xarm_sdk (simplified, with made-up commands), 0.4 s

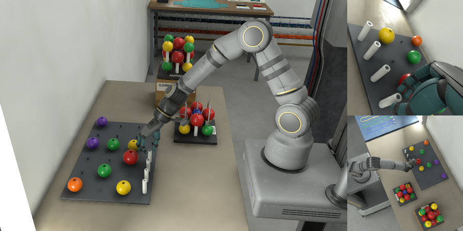R 500 -62 62, -1 0 -100, 86 51 -1, 18, tips 13 25 104, 18 55 105, 4 56 105. Base. Camera 396 811 747, 3 -85 -53, -100 -6 4
arm.set_servo_cartesian([499.7, -61.9, 61.8, -179.7, -0.3, 120.7])
arm.set_gripper_position(190)
arm.move_thumb(12.6, 24.6, 104.4)
arm.move_index(17.7, 54.7, 105.3)
arm.move_middle(3.6, 55.6, 105.4)
base.move(0.0, 0.0, 0.0)

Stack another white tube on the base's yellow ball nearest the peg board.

arm.set_servo_cartesian([500.1, -62.6, 55.4, -179.9, 0.1, 120.7])
arm.set_gripper_position(141)
arm.move_thumb(13.0, 27.7, 103.9)
arm.move_index(17.7, 52.0, 105.0)
arm.move_middle(3.6, 54.2, 105.0)
base.move(0.0, 0.1, 0.0)
